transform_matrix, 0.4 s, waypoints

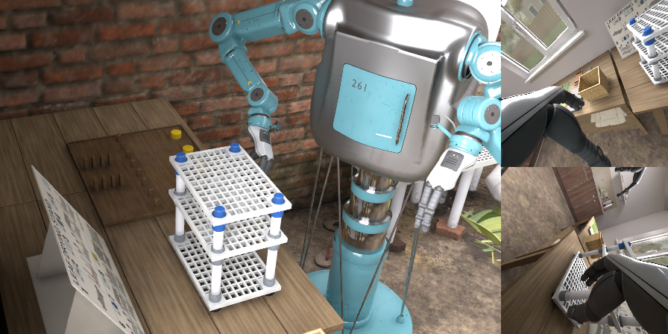R 322 -227 138, 45 -16 -88, 53 84 12, 52, tips 15 13 125, 21 81 126, 4 80 126. L 387 272 309, 0 0 -100, -100 0 0, 96, tips 15 12 123, 21 -106 124, 4 -106 125. Base. Camera 1481 523 1037, -71 -46 -53, -58 81 7
right matrix: -0.712 0.535 0.455 0.322 0.525 0.836 -0.161 -0.227 -0.466 0.124 -0.876 0.138; gripper: 0.052; thumb: 0.015 0.013 0.125; index: 0.021 0.081 0.126; middle: 0.004 0.080 0.126
left matrix: 0.000 -1.000 0.000 0.387 -1.000 0.000 -0.002 0.272 0.002 0.000 -1.000 0.309; gripper: 0.096; thumb: 0.015 0.012 0.123; index: 0.021 -0.106 0.124; middle: 0.004 -0.106 0.125
base: 0.000 0.000 0.000

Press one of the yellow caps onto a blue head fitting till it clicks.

right matrix: -0.249 0.903 0.351 0.299 0.888 0.358 -0.290 -0.275 -0.387 0.239 -0.890 0.111; thumb: 0.015 0.012 0.125
left matrix: 0.000 -1.000 0.000 0.387 -1.000 0.000 0.000 0.272 0.000 0.000 -1.000 0.310
